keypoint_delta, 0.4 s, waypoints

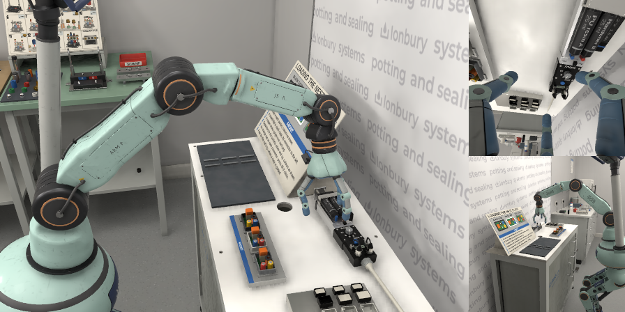R 239 733 915, 14 94 -32, 99 -16 -5, 103, tips 0 -60 147, 51 29 146, -51 29 147. Base. Camera 845, 0 53 85, 100 0 0

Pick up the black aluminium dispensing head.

R541521529500507519487480442t500500500i500500500m500500500 B500500500
